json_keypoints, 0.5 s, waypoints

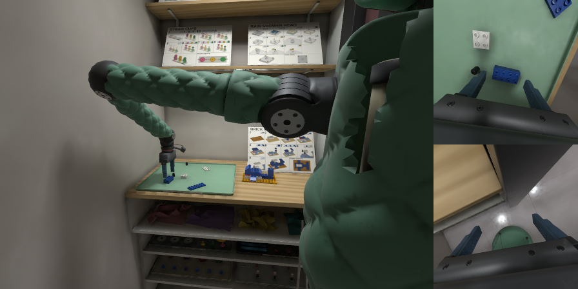R 423 -61 24, 34 0 -94, 0 -100 0, 110. L 476 856 56, 0 0 -100, -100 -8 0, 80. Base. Camera -505 241 472, 92 31 -22, 32 -95 0
{"right": {"points": [382.1, -60.5, 137.2, 423.1, 4.2, 24.3, 423.0, -125.8, 24.6]}, "left": {"points": [475.6, 856.1, 175.9, 426.1, 851.7, 55.7, 526.2, 860.0, 56.1]}, "base": [0.0, 0.0, 0.000]}

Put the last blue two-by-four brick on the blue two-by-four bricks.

{"right": {"points": [382.2, -60.3, 137.1, 423.3, 4.5, 24.3, 423.2, -125.5, 24.4]}, "left": {"points": [473.9, 860.3, 142.7, 424.2, 855.9, 22.5, 524.3, 864.4, 22.8]}}
